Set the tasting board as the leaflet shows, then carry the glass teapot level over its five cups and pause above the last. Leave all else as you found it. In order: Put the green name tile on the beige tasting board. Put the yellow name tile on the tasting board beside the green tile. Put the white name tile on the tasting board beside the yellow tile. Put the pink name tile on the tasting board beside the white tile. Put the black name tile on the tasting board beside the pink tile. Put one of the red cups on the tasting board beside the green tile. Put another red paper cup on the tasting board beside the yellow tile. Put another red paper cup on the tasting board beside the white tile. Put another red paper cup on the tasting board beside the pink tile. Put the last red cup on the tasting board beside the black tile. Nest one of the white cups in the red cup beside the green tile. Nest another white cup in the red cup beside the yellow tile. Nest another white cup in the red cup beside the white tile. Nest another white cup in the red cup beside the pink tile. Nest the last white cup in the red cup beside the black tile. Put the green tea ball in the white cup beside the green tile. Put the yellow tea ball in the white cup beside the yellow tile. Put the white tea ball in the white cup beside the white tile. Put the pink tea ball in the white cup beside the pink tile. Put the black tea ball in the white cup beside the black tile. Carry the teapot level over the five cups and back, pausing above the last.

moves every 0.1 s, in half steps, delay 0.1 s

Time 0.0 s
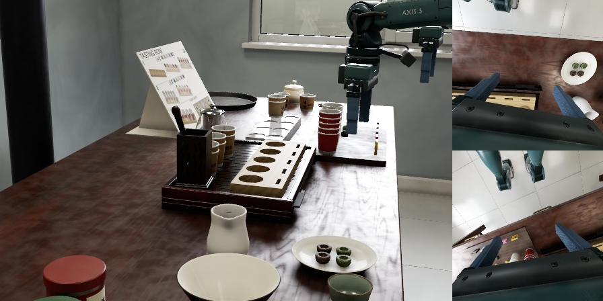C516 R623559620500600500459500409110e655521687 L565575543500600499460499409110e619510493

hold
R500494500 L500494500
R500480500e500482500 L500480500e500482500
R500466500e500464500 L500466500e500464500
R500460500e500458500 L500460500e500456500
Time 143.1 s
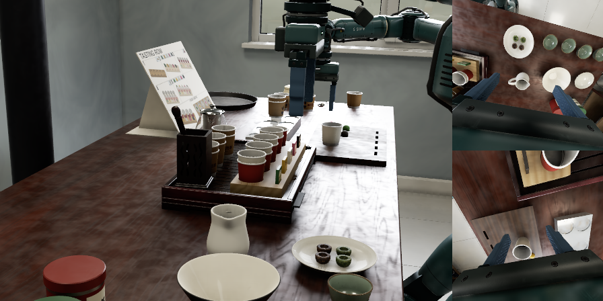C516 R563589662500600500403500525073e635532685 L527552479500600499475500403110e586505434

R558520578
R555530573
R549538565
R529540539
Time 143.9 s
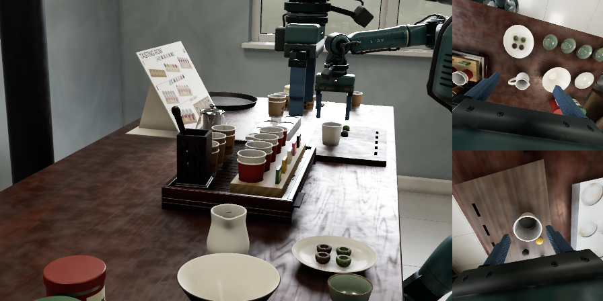C516 R576599679500600500403500525073e650536686 L527552479500600499475499403110e586505434

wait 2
R500516500
R500532500500500500497
R500538500
R500532500
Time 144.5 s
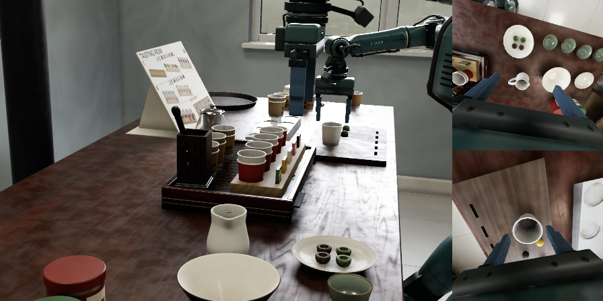C516 R576604679500600500403500525070e649537686 L527552479500600499475499403110e586505434

R500518500500500500497
hold
R500500500500500500497
hold
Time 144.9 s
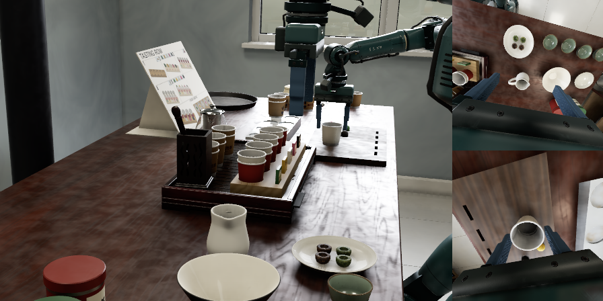C516 R576607679500600500403500525064e649537686 L527552479500600499475499403110e586505434

R500500500500500500497
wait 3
R500500500500500500497
R500500500500500500496
R500500500500500500508
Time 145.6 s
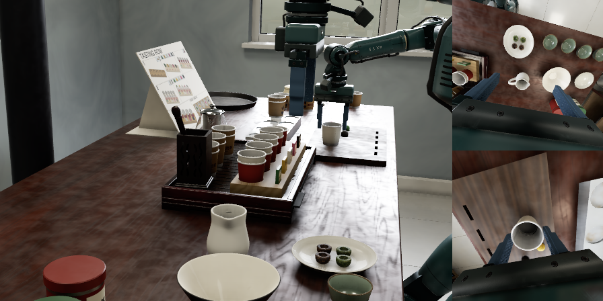C516 R576607679500600500403500526061e649537686 L527552479500600499475499403110e586505434

hold
R500500500500500500508
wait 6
R500500500500500500508
hold
hold
hold
R500482500
R500460500
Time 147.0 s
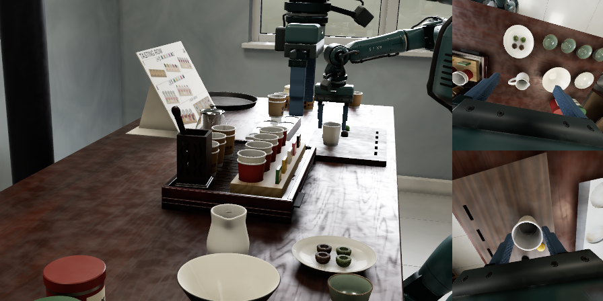C516 R576607679501600500403501526058e649537686 L527552479500600499475499403110e586505434

R500432500
R495418496
R471424470e472482499
R447440444500500500500e441476499
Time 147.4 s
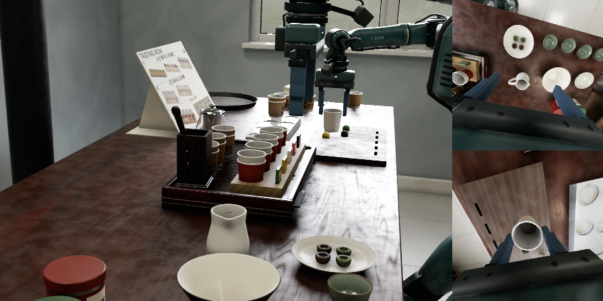C516 R575592678500600500403500526058e648534686 L528552479500600499475499403110e586505434

R432452429
R428458425
R427464423
R427468423
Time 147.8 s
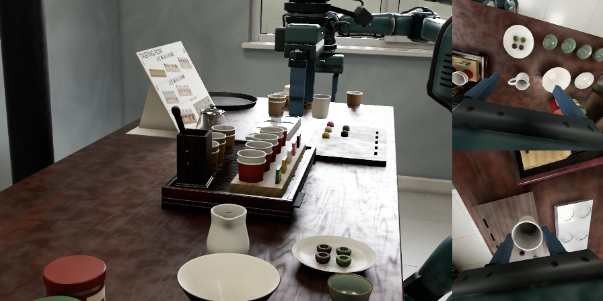C516 R561582663500600500403500526058e630530684 L527552479500600499475499403110e586505434

R427468423
R427468423
R427476423e413476457
R426486421e416476451
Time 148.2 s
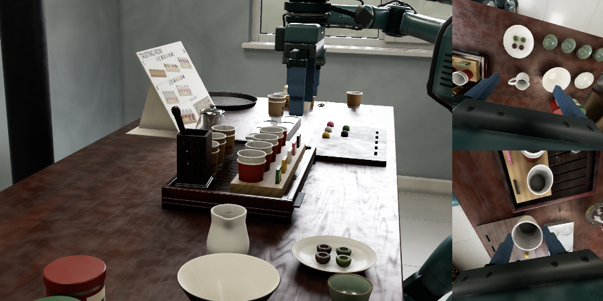C516 R545575647501600500403501525058e610525677 L527552479500600499475499403110e586505434

R428506427e422492450
R439528435
R464538460
R486534487
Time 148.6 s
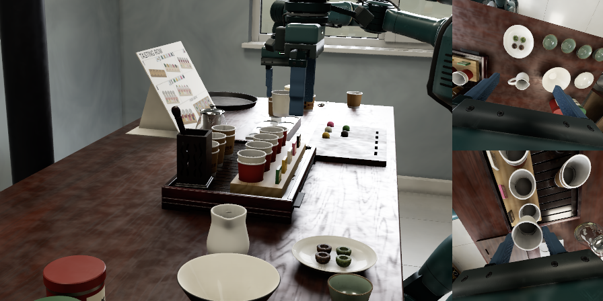C516 R531578632501600500403501525058e596525667 L527552479500600499475499403110e586505434

R498520501
hold
hold
hold
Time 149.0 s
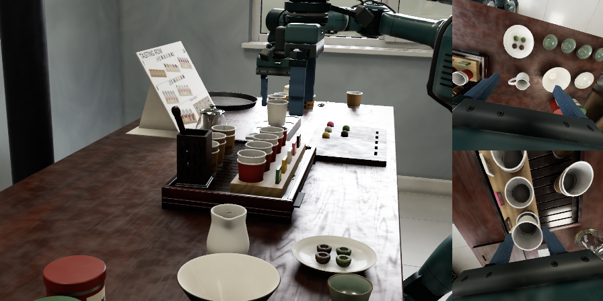C516 R531581631500600500403500525058e596527667 L527552479500600499475499403110e586505434

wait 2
R500520500
R500540500
R502554499
R502554499
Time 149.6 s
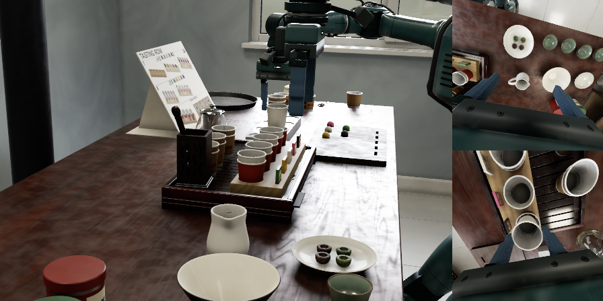C516 R531587631500600500403500526058e596530667 L527552479500600499475499403110e586505434

R502546499
R500532500
R500516500
R500504500
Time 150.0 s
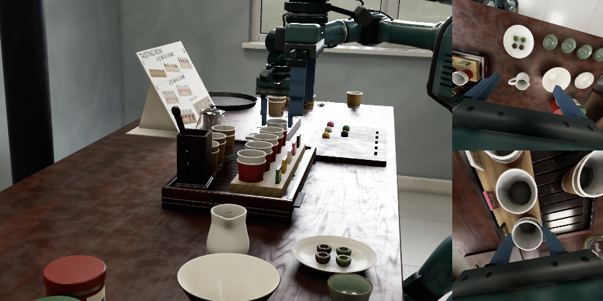C516 R531595631500600500403500526058e596533668 L527552479500600499475499403110e586505434

hold
hold
hold
R500500500500500500515
hold
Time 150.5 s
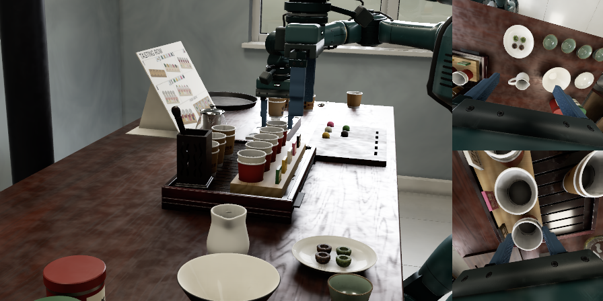C516 R531595631500600500403500526062e596533668 L527552479500600499475499403110e586505434

hold
hold
hold
hold
R500484500
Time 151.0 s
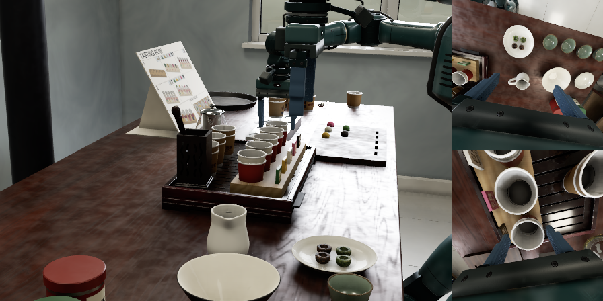C516 R531595631500600500403500526073e596533668 L527552479500600499475499403110e586505434

R503466505
R523458531
R544462563
R558478583
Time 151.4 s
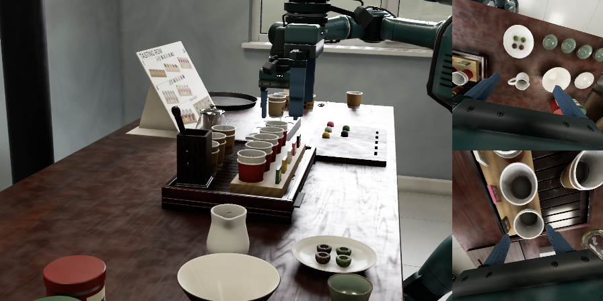C516 R535588638500600500403500526073e602530672 L527552479500600499475500403110e586505434

R563494587500500500463e580494546
R564508589
R564514589
R564518589
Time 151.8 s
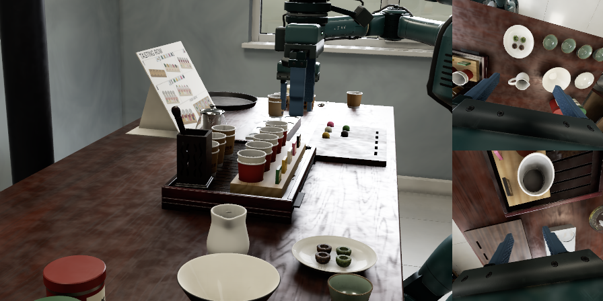C516 R549588657499600500403500526051e620531681 L527552479500600499475500403110e586505434

R564518589
R564518589
R564518589
R563518587
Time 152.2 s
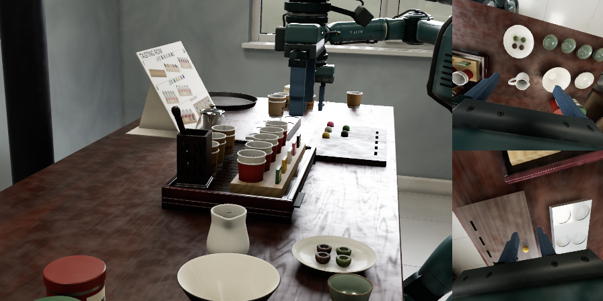C516 R563592676500600500403500525036e637534686 L527552479500600499475500403110e586505434

R561518588
R562518590
R564518589
R564516589
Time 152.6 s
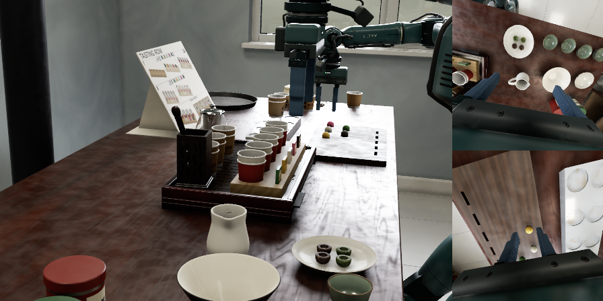C516 R576596695500600500403500525036e651536686 L527552479500600499475500403110e586505434

R562518590
R561522588
R562528585
R557536581
